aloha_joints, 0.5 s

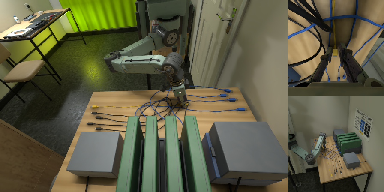R joints 68 83 -77 126 99 -91 -25, 612 20 28, 2 26 -96, -100 10 0, 21. Torso joints 587. Camera 1054 -142 592, -67 -5 -74, 5 99 -11
[1.189, 1.454, -1.336, 2.206, 1.736, -1.591, -0.445, 0.17, 0.587]

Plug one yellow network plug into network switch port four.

[1.199, 1.446, -1.344, 2.226, 1.726, -1.588, -0.437, 0.17, 0.587]
